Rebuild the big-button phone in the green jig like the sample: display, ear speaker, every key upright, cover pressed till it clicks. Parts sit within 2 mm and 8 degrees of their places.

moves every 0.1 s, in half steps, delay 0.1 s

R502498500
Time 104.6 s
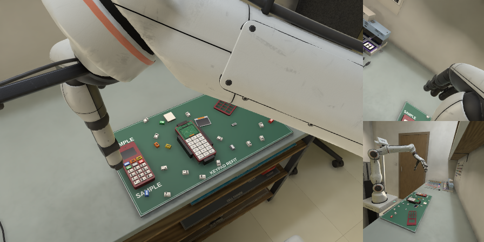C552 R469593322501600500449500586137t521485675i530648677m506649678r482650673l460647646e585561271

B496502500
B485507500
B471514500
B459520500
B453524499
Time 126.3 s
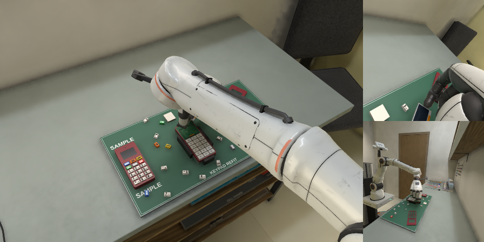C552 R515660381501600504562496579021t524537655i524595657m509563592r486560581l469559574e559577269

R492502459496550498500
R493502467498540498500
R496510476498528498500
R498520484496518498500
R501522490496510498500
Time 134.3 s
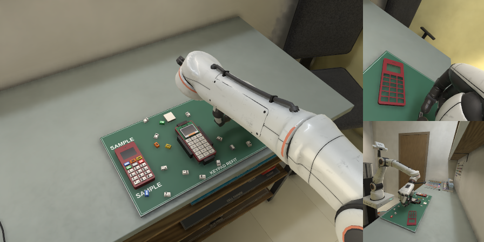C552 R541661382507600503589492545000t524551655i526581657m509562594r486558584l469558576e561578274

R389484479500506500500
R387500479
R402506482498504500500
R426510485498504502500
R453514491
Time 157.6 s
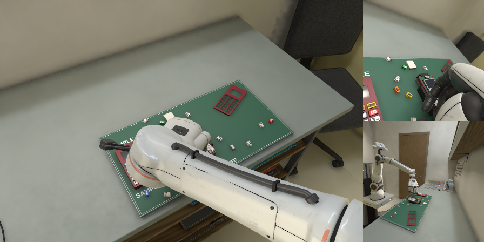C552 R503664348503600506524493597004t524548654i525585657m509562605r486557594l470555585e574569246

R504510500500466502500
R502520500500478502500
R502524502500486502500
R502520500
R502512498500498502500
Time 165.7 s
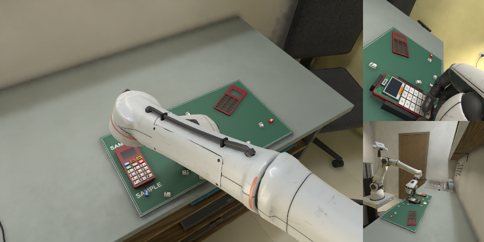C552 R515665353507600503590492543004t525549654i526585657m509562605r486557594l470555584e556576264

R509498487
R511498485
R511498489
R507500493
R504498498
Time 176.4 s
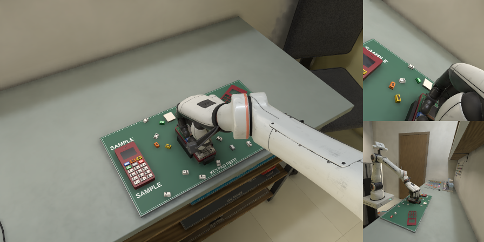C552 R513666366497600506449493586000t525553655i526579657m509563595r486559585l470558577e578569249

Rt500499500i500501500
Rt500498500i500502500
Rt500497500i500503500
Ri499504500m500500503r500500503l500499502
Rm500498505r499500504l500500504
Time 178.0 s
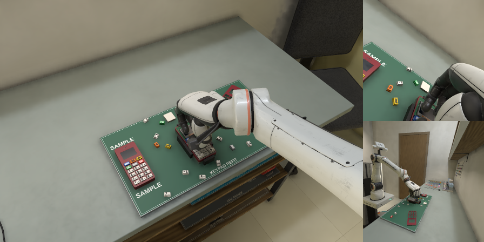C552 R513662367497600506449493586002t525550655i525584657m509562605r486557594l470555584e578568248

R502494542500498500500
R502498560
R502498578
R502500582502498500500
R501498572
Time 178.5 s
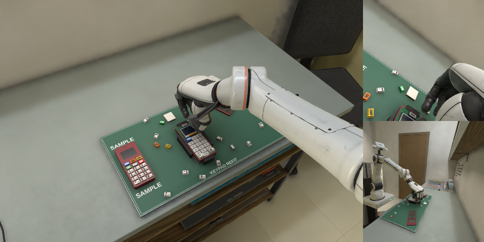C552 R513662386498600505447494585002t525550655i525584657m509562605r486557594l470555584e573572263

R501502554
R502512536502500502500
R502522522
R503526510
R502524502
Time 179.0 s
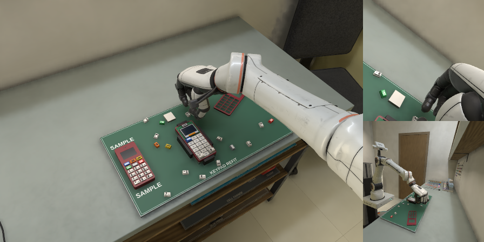C552 R513667394497600505447494584002t525550655i525584657m509562605r486557594l470555584e571575271

R502522500
R500514498
R500506498
hold
hold
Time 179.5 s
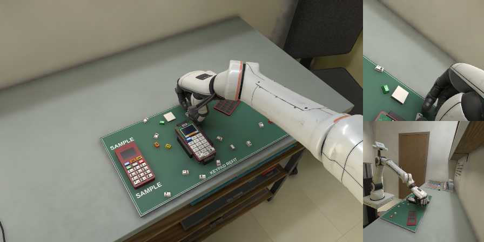C552 R513670394497600506447493584002t525550655i525584657m509562605r486557594l470555584e571575272

R502504498
R500510498
R500510498
R500504498
R502500498
hold
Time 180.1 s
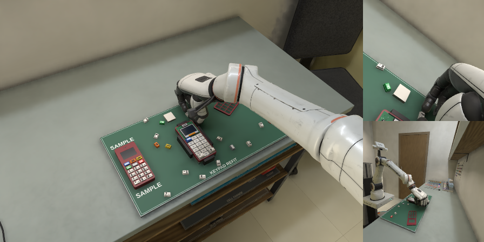C552 R513672394497600506447493584002t525550655i525584657m509562605r486557594l470555584e570576273

R502498500
hold
Rt500503500i501496499m499500500
Rt500505500i502494499
hold
Rt500501499i500499499
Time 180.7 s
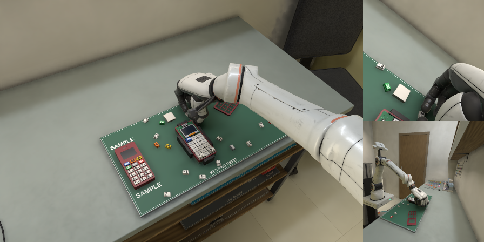C552 R513672394497600506447493584000t525551656i527582658m508562605r486557594l470555584e571576273

Rt500502498i499497498m501500497r500501497l500501497
Rm501500495r500500496l500500496
Rt500503498r500500496l501500496
Rm500500495r500500496l501501496
hold
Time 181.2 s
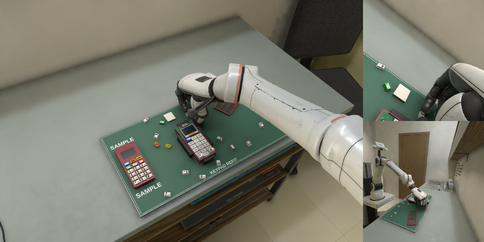C552 R513672394497600506447493584000t524551655i526582657m509562600r486557589l470556580e570576273

R502496498m500501496r500501497l500501498
R502486498
R502474498500498500500r499501498l500500499
R502464496500494500500
R503460492500488500500
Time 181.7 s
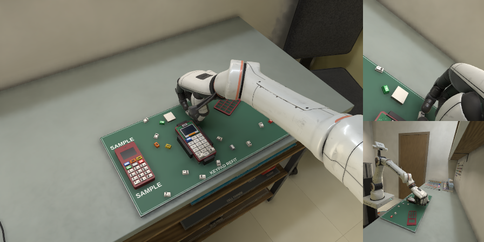C552 R513667393497600506445493583000t524551655i526582657m509563596r486558585l469557577e571575271

R507462485500478500500
R510466479500466500500
R513478471500456500500
R513488465498448502500
R515496464498446502500
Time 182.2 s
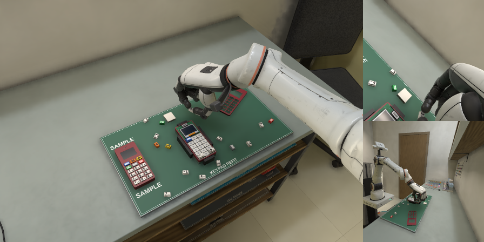C552 R515660387495600506421493560000t524551655i526582657m509563596r486558585l469557577e574574271

R515498464498442500500
R514498462496442500500
R514500462496442500500
R514502460496444500500
R514502460496444500500
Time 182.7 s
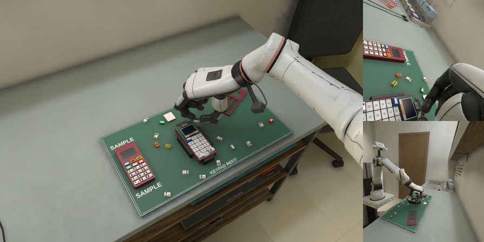C552 R519660377493600503401493511000t524551655i525582657m509563596r486558585l469557577e576577277

R514502460496442498500
R514504462496442498500
R513504467496450498500
R511506471494458499500
R506510477494470499500
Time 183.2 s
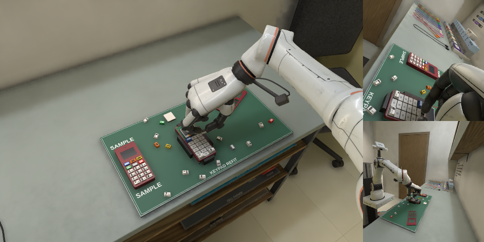C552 R522661368493600499407493464000t524551655i526582657m509563596r486558585l469557577e574581285

R505514485496480498500
R503514492498488498500
R501514494
R502510496
R502504498498500500500
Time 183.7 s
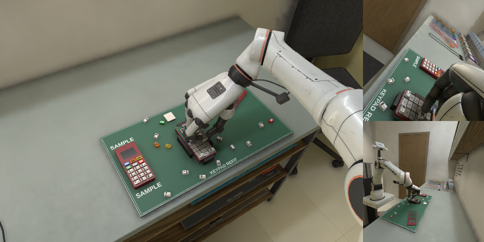C552 R522664365494600497411493455000t524551655i526582657m509563596r486558585l469557577e573583287

hold
hold
R500504498500504500500
R500508498500506498500
R502506498
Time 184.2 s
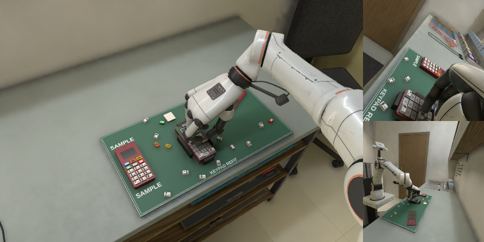C552 R522666365494600497410493457000t524551655i526582657m509563596r486558585l469557577e573583287

R502504500
hold
hold
hold
Rt501502499i501498499
Rt500501500i500499500
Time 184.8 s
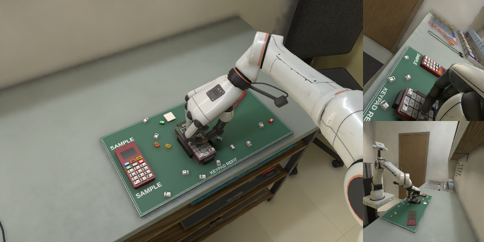C552 R523666366494600497410494457000t524551654i525582657m509563596r486558585l469557577e573583287

Rt500499500i500501500
Rt500498500i500502500
Ri500502500
hold
Rm500500503r500500503l500500502
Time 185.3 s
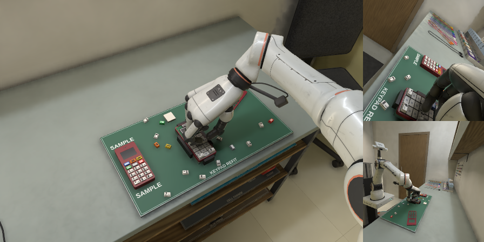C552 R523666366495600497410494457003t524549655i526584657m509563596r486558585l469557577e573583287

Rm500498505r500501504l500500504
Rm500499507r500501505
Rm500499505r500500503
Rr500500503l500500502
R500492498t500499500i499501499m500501503r500499502
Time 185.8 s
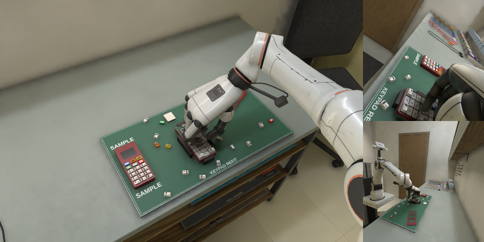C552 R523666366494600497410494457003t524549654i526584657m509561603r486559591l469557581e573583287

R500480498r500499502l501500502
R500476498500504502500l501499501
R496482498500508502500r500499501l501499501
R488488497500518500500l501499501
R478494496500532500500r500500501
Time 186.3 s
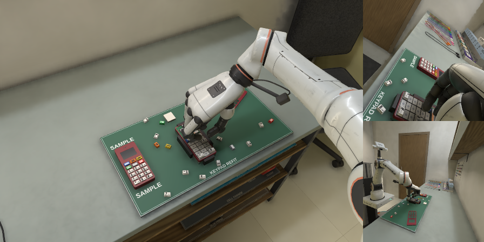C552 R522662366494600497408493461005t524548654i525586657m509562605r486557593l469556584e574581285

R469498495500544500500
R461498494502556500500
R457496492504564500500
R455496490504566502500
R455496490504564502500
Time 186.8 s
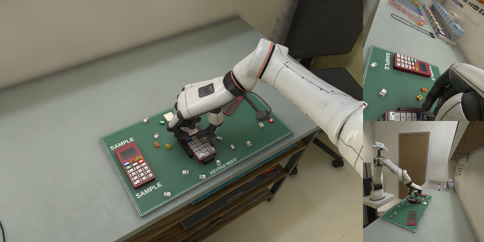C552 R511662365495600499401495515005t524548654i525586657m509562605r486557594l470556584e574574269

R457498492504562502500
R461500492504558502500
R465506491504550502500
R471514493506540501500
R480524496504528502500
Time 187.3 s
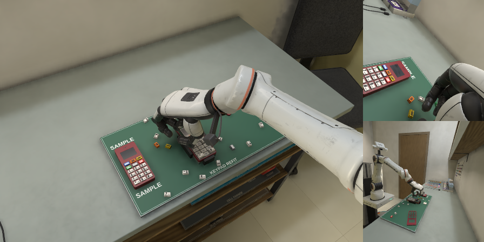C552 R501664363495600502419495558005t524548654i525586657m509562605r486557594l470556584e575570257

R488526497504518502500
R496524498502510500500
R498514496
R500504498
R502500498502500500500
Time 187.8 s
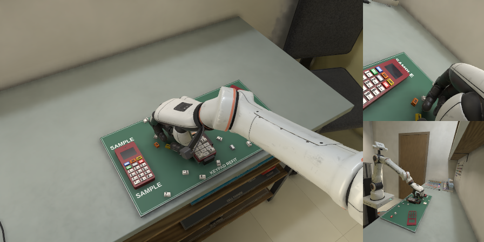C552 R498669363495600504426494567005t524548654i525586657m509562605r486557594l470556584e574570256

hold
hold
R500506500
R500512500
R502510500
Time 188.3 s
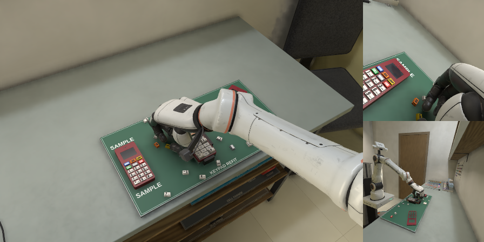C552 R498670363496600505426493567005t524548654i525586657m509562605r486557594l470556584e573570257

R502504500
hold
R502500498
R502498498
hold
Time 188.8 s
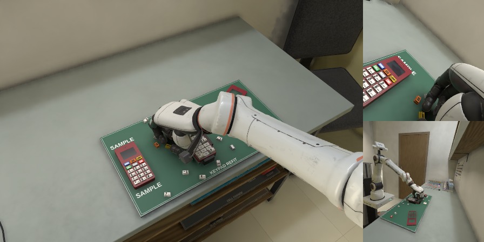C552 R498672363496600505426493567005t524548654i525586657m509562605r486557594l470556584e573570257

Rt500503500i500497500
Rt500505500i500495500
hold
Rt500503500i500495500
Rt500499499i500498499
Rt501501499i501497498m500500496r500500496l500500498
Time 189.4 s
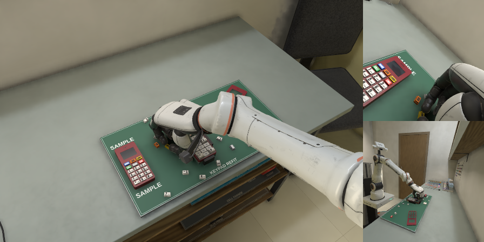C552 R498672363496600505426493567000t524551655i525582658m509562605r486557594l470556584e573570257

Rm500499495l500500496
Rt500503499i500497499r500500496
Ri500497499m500500495r500500496l501501496
Rr500501496
Rm500501497l500501497
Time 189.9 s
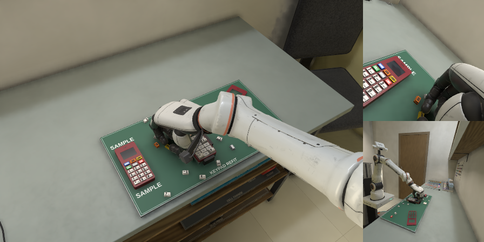C552 R498672363496600505426493567000t524551655i526581657m509562598r486557588l470556579e573570257

R502496500
R502486500m500500498r500501498
R502476500
R504466500500494500500
R508460501500488500500
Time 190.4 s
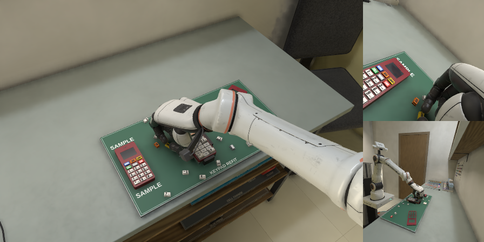C552 R499667363495600505425493566000t524550655i526581657m510562595r486559585l469557577e574570256

R517458506500476500500
R525464510498462500500
R533478513498450500500
R538492514498442500500
R540500516498438500500
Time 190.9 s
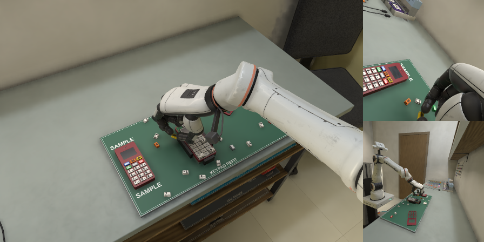C552 R504660365495600504408494539000t524550655i526581657m510562595r486559585l469557577e575572263

R542500518498436500500
R542500516496434500500
R542500514496436500500
R535502513496444500500
R529502511496454498500
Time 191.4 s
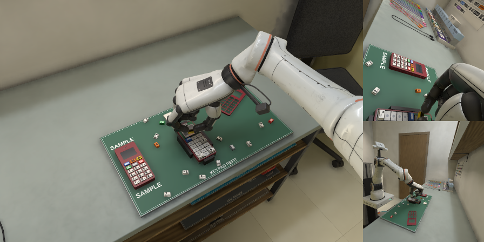C552 R515660369493600500402493481000t524550655i526581657m510562595r486559585l469557577e573581283

R521510506496468498500
R514518503498480498500
R508520501498488498500
R504516500498494498500
R502510500
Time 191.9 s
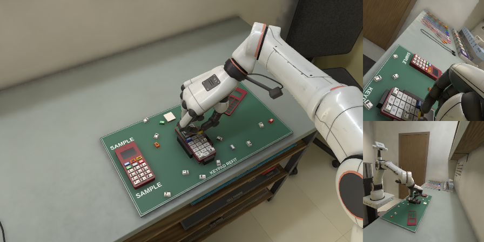C552 R519663371493600497409493459000t524550655i526581657m510562595r486559585l469557577e572586291

hold
hold
R502502498
R502508498
R500508498
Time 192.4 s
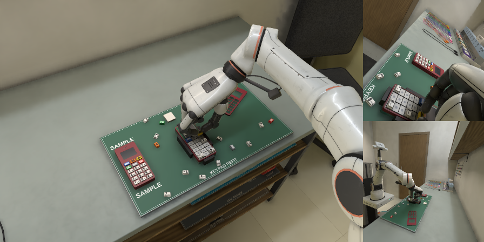C552 R519665371494600497409493459000t524550655i526581657m510562595r486559585l469557577e572586292

R500504498
hold
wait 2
Rt500502499i500499499
Rt499500500i500499500
Rt500499500i500501500
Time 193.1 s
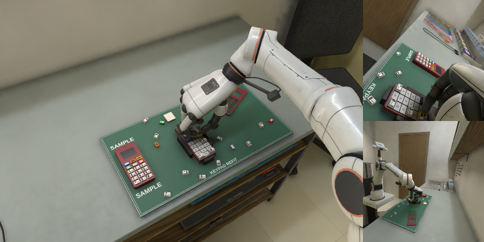C552 R519666371494600497409493459000t524550655i526582657m510562595r486559585l469557577e572586292

Rt500498500i500502500
hold
Ri499502500m500500503r500500503l500500502
Ri500501500r500499506l500500504
Rm499500507r500499507
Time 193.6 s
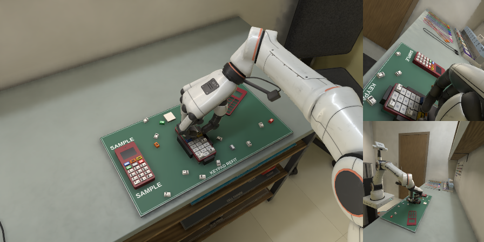C552 R519666371494600497409493459003t524549655i525584657m510562598r486558589l469557580e572586292

Rm499500507r500498504
Rm500499505r500500503l500500502
Rm500500503l500500502
R502492500i500501499
R502482500l501499501
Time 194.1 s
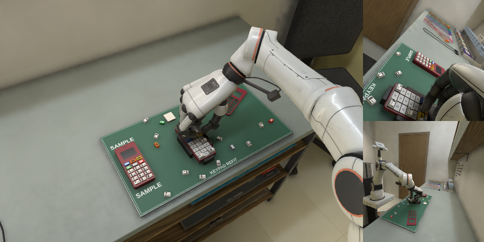C552 R519665371494600497409493459004t524548655i526585657m509561605r486557593l469557583e572586292

R499476494l501499501
R494482484500504500500l501499501
R487488467500512498500l501499501
R477490446500520500500
R464492423502528500500l500500501
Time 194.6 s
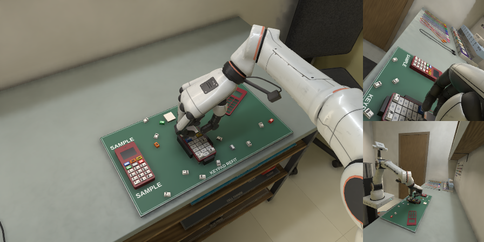C552 R516662364494600497406493466004t524548655i526585656m509561605r486557593l470555584e572581283

R458492404502534500500
R453494392500538502500
R451496388500540502500
R455506396502538502500
R463514413502532502500
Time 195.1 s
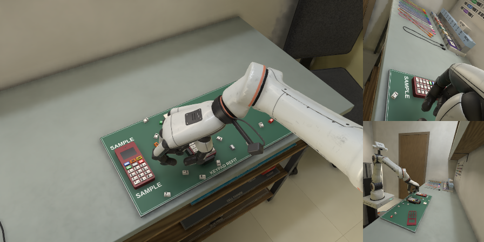C552 R503662335494600501400494503004t524548655i526585656m509561605r486557594l470556585e578569251

R474524436500524502500
R482528456500516502500
R491526473500508502500
R497520486500504502500
R500512496
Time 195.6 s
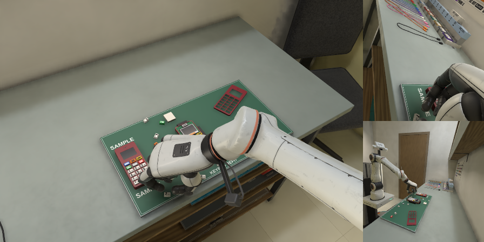C552 R499669327494600501401494515004t524548655i526585656m509561605r486557594l470556585e581568242

R500504498
hold
hold
R500506500
R500512500
R502512500
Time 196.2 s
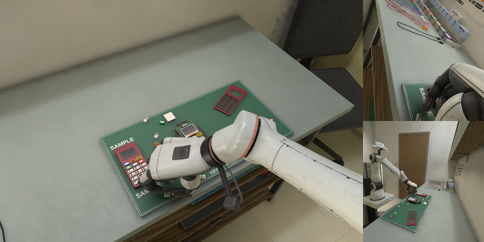C552 R498671327494600501401494515004t524548655i526585656m509561605r486557594l470556585e581568243

R502504500
hold
hold
R502502500
hold
hold
